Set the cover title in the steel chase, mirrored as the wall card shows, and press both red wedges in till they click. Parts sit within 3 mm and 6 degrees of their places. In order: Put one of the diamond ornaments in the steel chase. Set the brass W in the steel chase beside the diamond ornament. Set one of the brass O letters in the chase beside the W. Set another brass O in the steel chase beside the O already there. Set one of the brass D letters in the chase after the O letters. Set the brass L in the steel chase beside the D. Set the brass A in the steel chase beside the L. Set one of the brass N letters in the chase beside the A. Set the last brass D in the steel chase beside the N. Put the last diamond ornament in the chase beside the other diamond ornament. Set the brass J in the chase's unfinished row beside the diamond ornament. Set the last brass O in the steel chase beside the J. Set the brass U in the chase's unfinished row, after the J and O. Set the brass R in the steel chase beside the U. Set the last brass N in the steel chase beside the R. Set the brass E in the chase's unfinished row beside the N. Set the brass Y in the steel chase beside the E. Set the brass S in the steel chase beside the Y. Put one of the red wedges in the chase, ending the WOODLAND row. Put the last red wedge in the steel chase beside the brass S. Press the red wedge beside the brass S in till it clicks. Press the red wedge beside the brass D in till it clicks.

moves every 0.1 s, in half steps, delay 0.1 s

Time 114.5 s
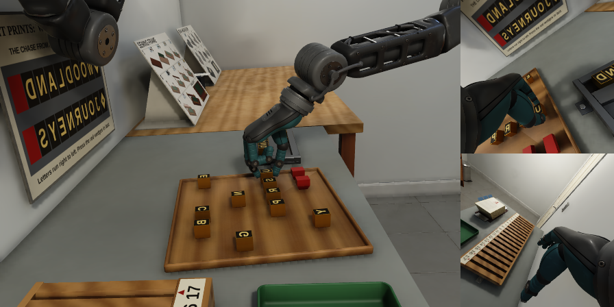C521 R436496345500600500495500400096t515488623i521606624m504606625r487607622e434504439 L514573426500600500600500505009t516471624i515438625m506456572r490460564e622507452

L500492500t502477492m500500497r500500497
L500480500m500500497r500500497
L502466509i504521492m500500497
L505456524m500500497r500500497
L513460552500502500500
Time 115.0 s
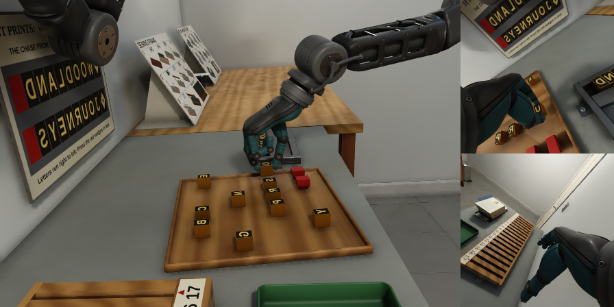C521 R436496345500600500495500400096t515488623i521606624m504606625r487607622e434504439 L514567428500600500600500505009t516470624i516437625m506456568r490460560e623506453

L523478581500504500500m500500497r500499497
L528494603500506500500
L530500611500506500500m500500497r500499498
L530500611500506500500
L530500611500506500500
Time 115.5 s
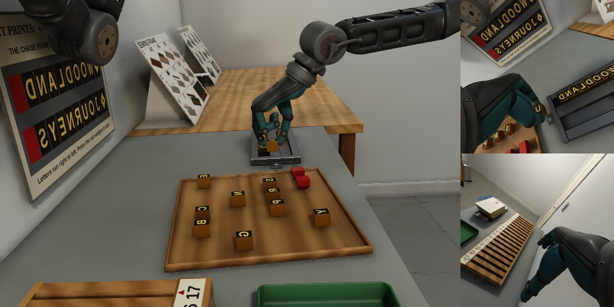C521 R436496345500600500495500400096t515488623i521606624m504606625r487607622e434504439 L521565452500600500600500501009t515470624i517437625m506456564r490459557e632501466

L531500609500506500500m500499498r500499499
L530500611500508500500
L528504601
L522508583500504500500
L514516555
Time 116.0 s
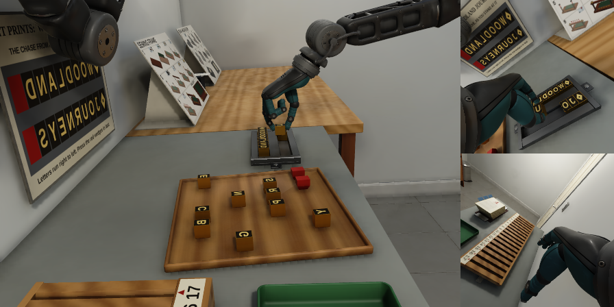C521 R436496345500600500495500400096t515488623i521606624m504606625r487607622e434504439 L528565477500600500600500496009t515470624i517437625m506455562r490458556e639494479

L506522526
L503520507
hold
L500502500t503479493r500499500
hold
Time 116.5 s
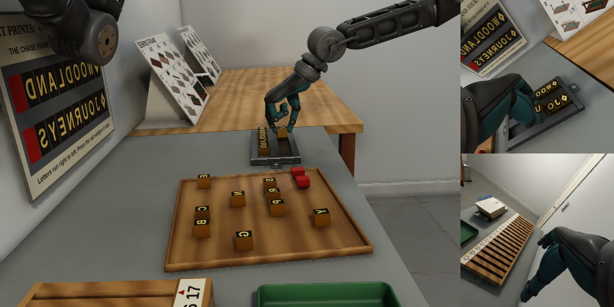C521 R436496345500600500495500400096t515488623i521606624m504606625r487607622e434504439 L529569480500600500600500496009t516470624i517437625m506455562r490457556e638493481

hold
L500502502
L501504504
L503508507500498500500
L503510507
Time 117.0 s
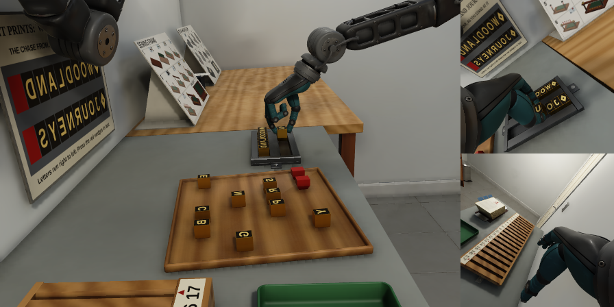C521 R436496345500600500495500400096t515488623i521606624m504606625r487607622e434504439 L529570481500600500600500496009t516470624i517437625m506455562r490457556e638493481

L501512504
L500512502
L500510502
L500508502
hold
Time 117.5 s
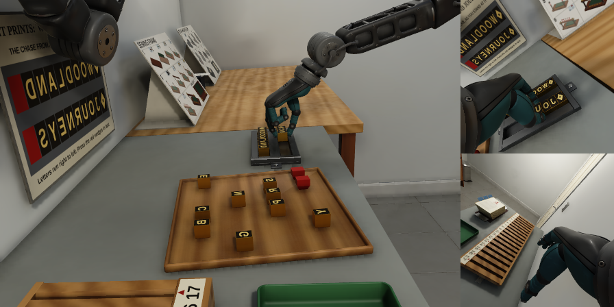C521 R436496345500600500495500400096t515488623i521606624m504606625r487607622e434504439 L529572482500600500600500497009t516470624i516437625m506455562r490457556e638494482

L500502500
hold
Lt503478493
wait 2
Lt502488496i501512496
L500500500t500499500i500501500
Lt500502500i500498500
L500498500t500504500i500496500
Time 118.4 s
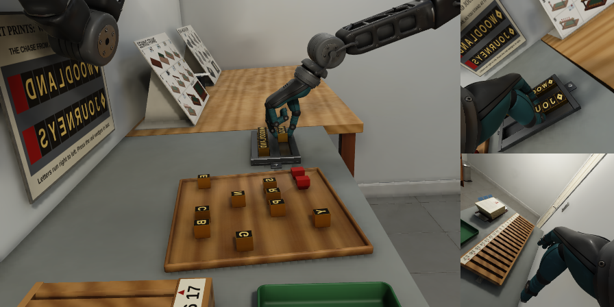C521 R436496345500600500495500400096t515488623i521606624m504606625r487607622e434504439 L529572482500600500600500497011t516472624i516437625m506455562r490457556e638494482

L500488500t500507500i500491500m500501502r500501502
L500478500t499508500i499491500m500501507r500501505
L499468494t499505500i499494500m500501509r500501505
L496464481m500501507r500501505
L489474448m500500505r500501505
